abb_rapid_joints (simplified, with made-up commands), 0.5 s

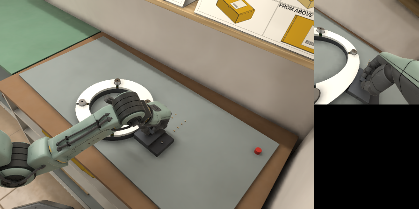R joints 30 11 110 21 -89 -23, 577 -183 818, 1 7 -100, 100 0 1, 8, tips 19 39 148, 30 66 150, 9 66 149, -14 51 67. Torso joints 577. Base. Camera 168 -549 1510, 53 45 -72, 68 -73 5
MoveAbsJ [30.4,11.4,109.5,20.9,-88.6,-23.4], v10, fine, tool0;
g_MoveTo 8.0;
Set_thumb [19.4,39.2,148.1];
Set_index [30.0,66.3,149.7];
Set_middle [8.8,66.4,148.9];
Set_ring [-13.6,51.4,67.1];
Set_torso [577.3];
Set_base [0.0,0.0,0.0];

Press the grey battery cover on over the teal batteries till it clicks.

MoveAbsJ [30.5,11.3,109.5,21.1,-88.4,-23.5], v10, fine, tool0;
g_MoveTo 11.6;
Set_thumb [19.4,37.0,147.4];
Set_index [30.3,68.5,150.1];
Set_middle [8.7,67.5,149.0];
Set_ring [-13.5,50.5,67.6];
